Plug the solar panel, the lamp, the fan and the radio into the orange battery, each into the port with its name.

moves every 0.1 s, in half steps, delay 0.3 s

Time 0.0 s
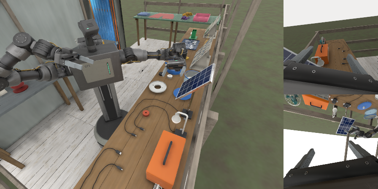C543 R435582392593531482508531595110e326584370 L545622421455519413419532549110e558644533

hold
R500496500 L500498500
R500490500e500490500 L500490500e500490500
R500480500e500478500 L500478500e500478500
R498468500e500466500 L498466500e500466500
R498458500e500460500 L498458500e500458500
R498450500e500454502 L500450500e502454500
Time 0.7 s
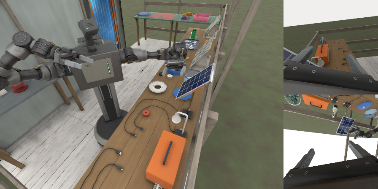C543 R435580392593531482508531595110e326582370 L545620421455519413419532549110e558641533

R500448500e500452502 L500448500e502452498
R500450500e500452502 L500450500e502454498
R500454500e500454500 L500454500e500456500
R500456500e500456500 L500456500e500456500
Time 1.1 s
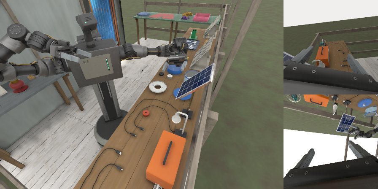C543 R434570392593531482508531595110e326572371 L545610421455519413419532549110e559632533

R500456500e500456500 L498456500e500456500
R500458500e500458500 L500458500e500458502
R500460500e500460500 L500460500e500460502
R498462500e500462500 L500462500e500462500
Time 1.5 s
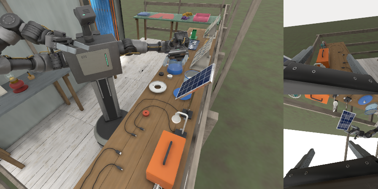C543 R435560392593531482508531595110e326563371 L545601421455519413419532549110e559623533

R498456500e500458500 L500458500e500458500
R500458500e500458500 L500458500e500458500
R500460500e500460500 L498460500e500460500
R500460500e500460500 L498460500e500460500
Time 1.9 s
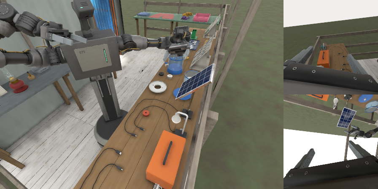C543 R435552392593531482508531595110e326555371 L545592421455519413419532549110e559614533

R500460500e500460500 L500460500e500460500
R500460500e500460500 L500460500e500460500
R498462502e500460500 L500460500e500462500
R498458502e500458500 L500458500e500460500
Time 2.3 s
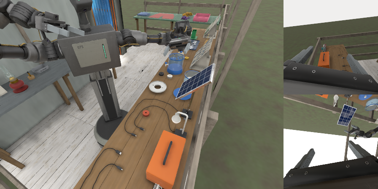C543 R435544392593531482508531595110e326548371 L545585421455519413419532549110e559608533

R500460500e500460500 L500460500e500460500
R500462500e500462498 L500462502e500462502
R500462500e500460498 L500460500e500460500
R500462500e500460498 L500462500e498460502
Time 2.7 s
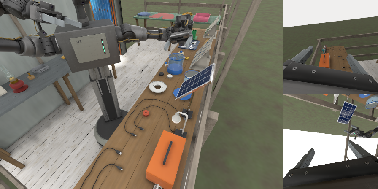C543 R435535392593531482508531595110e326538371 L545575421455519413419532549110e559598533

R500470500e500464496 L498470500e496464502
R498482500e498478498 L498482500e498478502
hold
R500498498
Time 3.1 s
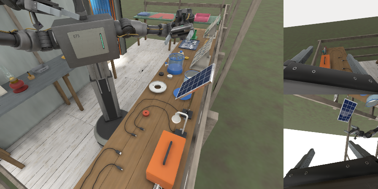C543 R435528392593531482508531595110e326530370 L545568421455519413419532549110e558590533

hold
hold
hold
hold
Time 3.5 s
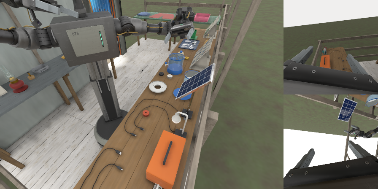C543 R435527392593531482508531595110e326529370 L545567421455519413419532549110e558589533

B500500503
B500500512
B500500525
R502500502 L502500504 B500500538
R504500504 L504500506 B500500549
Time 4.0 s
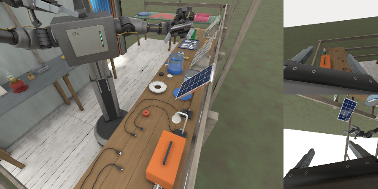C543 R436527393594531483507531595110e327529369 L545567423456519412418532548110e558589535

B500500558
L502500504 B500500565
R500498502 B500500571
B500500576
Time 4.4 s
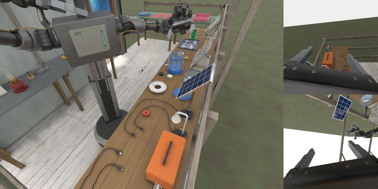C543 R447527397595531494496531595110e339529362 L553567440466519408413532538110e553589550

B500500576
R500500502 B500500576
B500500573
B500500569
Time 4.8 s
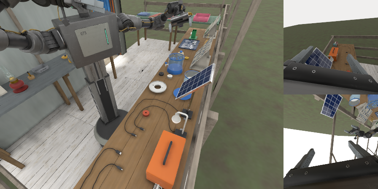C543 R469527410593531518473531591110e376529350 L561567478490519402407532516110e532589587

B500500561
B500500553
R498500496 B500500543
B500500532
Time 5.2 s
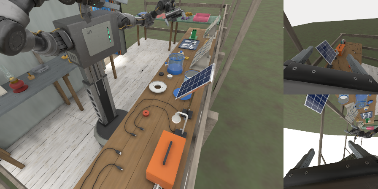C543 R485527426588531537454531583110e406529347 L561567511510519402405532496110e510589611

L500500496 B500500520
R498498496
L500498494
hold
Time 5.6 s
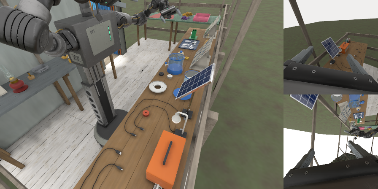C543 R491527434584531546446531578110e421529347 L558567526520519404406532486110e497589621

hold
hold
hold
R515512491515508509497
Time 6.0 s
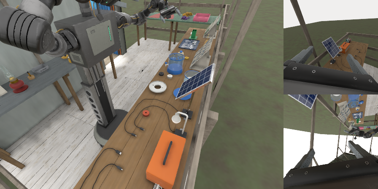C543 R491527433583531546446531578110e421529347 L558567526521519404406532486110e497589621

R530528476534518519500
R547546460552526530500
R558558449563534537490
R562570445569538541500
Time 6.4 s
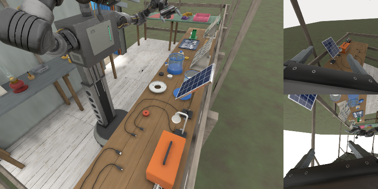C543 R494529432584531544449518584107e422531347 L558567526521519404406532486110e497589621

R560578445572542543494
R556588443574544542500
R552594444571546541494
R548604442571550541500
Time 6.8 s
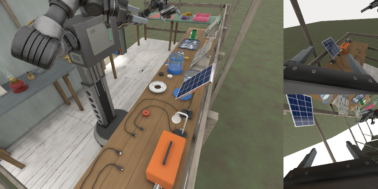C543 R506543421585536538475463590091e426543343 L558567526521519404406532486110e497589621

R544610440569552541495
R536618441569554539500
R528622446565554537494e497564492
R518626448563556535500e498560494
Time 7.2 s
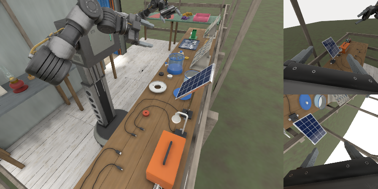C543 R516564409585544529520422560080e428557341 L558567526521519404406532486110e497589621

R512626449561556533495e494560496
R504626454557556532500
R497630456554556530495
R491630459550558528500
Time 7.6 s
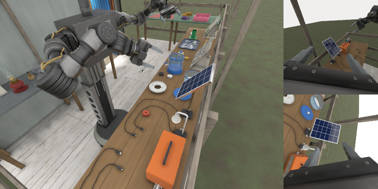C543 R521590398582555519555416506069e428570340 L558567526521519404406532486110e497588621

R483632459548558528495
R475630464546558526500
R467630466544560527495
R459628469538560525500
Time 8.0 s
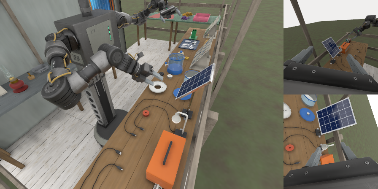C543 R520617389575566509562437453059e426584340 L558567526521519404406532486110e497588621

R454626472536560523495
R446624476534560521500e479550508
R440624479532560522496e477548508
R434618479528560520500e475550510
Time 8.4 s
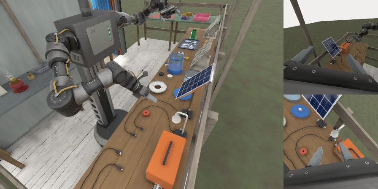C543 R513641383565576501545463419049e423593341 L558567526521519404406532486110e497588621

R428616482523560518495e473552512
R423614486521560518500e471550512
R421608488519560517496
R419600490515556515500
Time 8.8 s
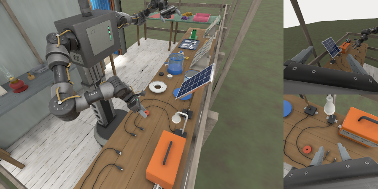C543 R498669378550586492504489401040e416607344 L558567526521519404406532486110e497589621

R419590492513552515500
R435568493509540511500
R456546495505528508500
R476524500502514504500
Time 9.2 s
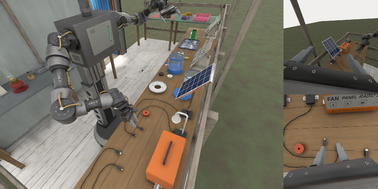C543 R482690376535592486464499407036e410617347 L558567526521519404406532486110e497589621

R492508501500506502497
R500500500500502500497
R502500500500500500497
hold
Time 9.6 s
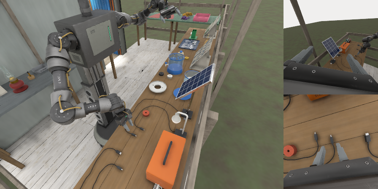C543 R476697376530594483452500412036e407620348 L558567526521519404406532486110e497589621

hold
hold
R504520496
R509540491
R511554489
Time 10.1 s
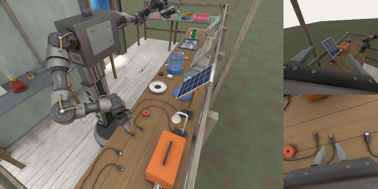C543 R476697376530594483452500412033e407620348 L558567526521519404406532486110e497589621

R511552489
R509544491e499512508
R508534493500500498497
R508526495
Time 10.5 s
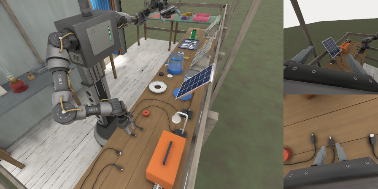C543 R478705374530594483452500412033e406623350 L558567526521519404406532486110e497589621

R506522498500500500500
R504512498
hold
R500500500
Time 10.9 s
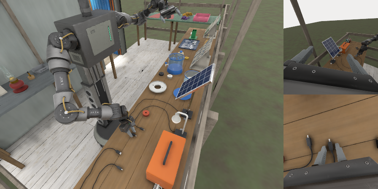C543 R480712373530594483452500412030e407626352 L558567526521519404406532486110e497589621

R500500500500500500470
hold
hold
hold
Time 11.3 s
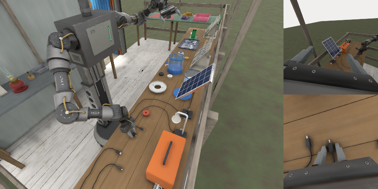C543 R480713372530594483452500412016e407626352 L558567526521519404406532486110e497589621

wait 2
R497480482
R493462462500498500500
R489450437
R486454419500496500500
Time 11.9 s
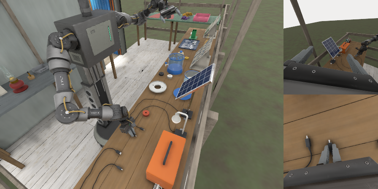C543 R480713372530594483452500412012e407625352 L558567526521519404406532486110e497589621

R482464403e465450465
R482478395
R487486391500498500500
R502488402500496500500
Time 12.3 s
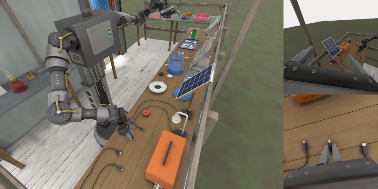C543 R478703358530594484454500411012e400616345 L558567526521519404406532486110e497589621

R536490443
R571492488
R589496529
R592496547
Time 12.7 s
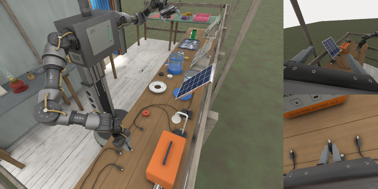C543 R476701338531594485456500410012e399611342 L558567526521519404406532486110e497589621

R584498548e583508530
R577498536
R562498517
R550498502
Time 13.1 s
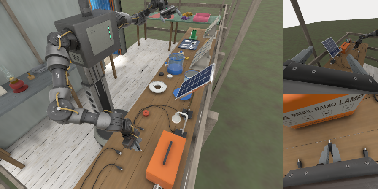C543 R494700343531594485456500410012e416614347 L558567526521519404406532486110e497589621

R541498491
R533500489
R519500492
hold
